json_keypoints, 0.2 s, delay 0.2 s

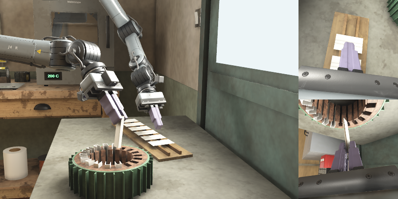R 463 -337 169, 63 -29 -72, 29 95 -13, 10. L 470 -26 76, 49 -51 -71, -73 -69 0, 0. Base. Camera 785 -1033 353, -32 93 -18, 94 33 1
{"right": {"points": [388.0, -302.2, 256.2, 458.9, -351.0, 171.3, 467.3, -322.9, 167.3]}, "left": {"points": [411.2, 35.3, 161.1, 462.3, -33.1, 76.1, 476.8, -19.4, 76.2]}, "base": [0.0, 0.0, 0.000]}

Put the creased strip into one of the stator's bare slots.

{"right": {"points": [384.7, -311.4, 247.6, 452.1, -364.6, 162.7, 465.3, -340.9, 162.7]}, "left": {"points": [411.1, 35.3, 161.0, 462.2, -33.0, 76.1, 476.7, -19.3, 76.1]}}
